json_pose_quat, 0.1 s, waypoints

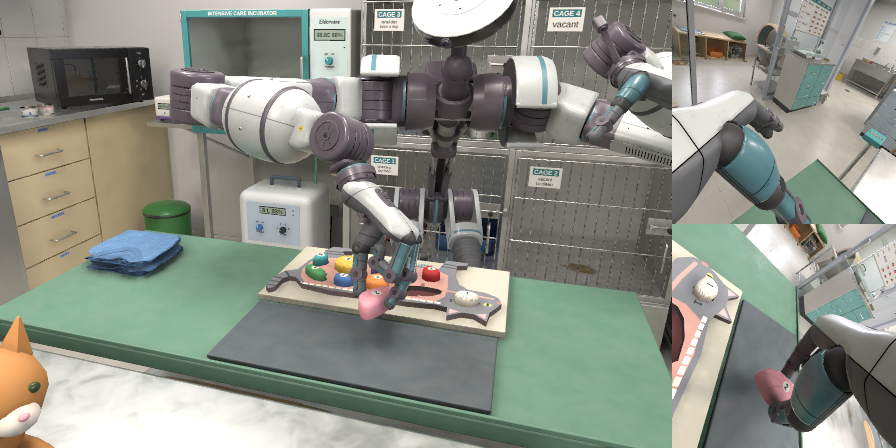R 807 -168 87, 29 -19 -94, 55 84 0, 21, tips 21 28 153, 23 85 155, 9 55 80. L 650 252 311, 61 -43 -66, -61 -79 -5, 119, tips 21 13 152, 30 -130 154, 6 -130 154. Camera 1588 -154 473, -94 -9 -33, -10 99 0
{"right": {"position": [0.807, -0.168, 0.087], "rotation": [0.166, 0.280, 0.944, -0.051], "gripper": 0.021, "thumb": [0.021, 0.028, 0.153], "index": [0.023, 0.085, 0.155], "middle": [0.009, 0.055, 0.080]}, "left": {"position": [0.650, 0.252, 0.311], "rotation": [0.112, 0.859, -0.303, 0.396], "gripper": 0.119, "thumb": [0.021, 0.013, 0.152], "index": [0.030, -0.130, 0.154], "middle": [0.006, -0.130, 0.154]}}

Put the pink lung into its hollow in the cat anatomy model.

{"right": {"position": [0.785, -0.158, 0.085], "rotation": [0.164, 0.342, 0.923, -0.062], "gripper": 0.007, "thumb": [0.022, 0.039, 0.151], "index": [0.024, 0.076, 0.153], "middle": [0.009, 0.055, 0.079]}}
